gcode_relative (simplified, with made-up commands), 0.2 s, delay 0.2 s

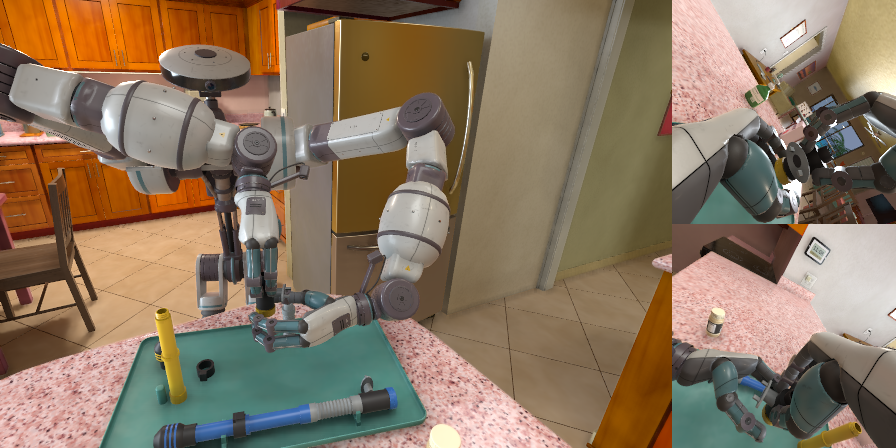R 617 147 230, 6 1 -100, 99 -8 6, 22, tips 23 34 153, 29 75 154, 6 79 153. L 615 145 169, -50 -87 -4, -86 49 13, 46, tips 22 -24 153, 30 -91 155, 6 -90 154. Camera 1204 165 585, -91 17 -38, 17 98 2

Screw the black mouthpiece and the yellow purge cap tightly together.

T1 G91 G1 X-2.0 Y-0.7 Z0.3 A-0.8 B0.0 C17.2 S7.1
T1 M100 (thumb) -1.4 -0.2 -0.9
T2 G91 G1 X0.0 Y-0.1 Z0.0 A0.0 B0.0 C0.0 S45.7
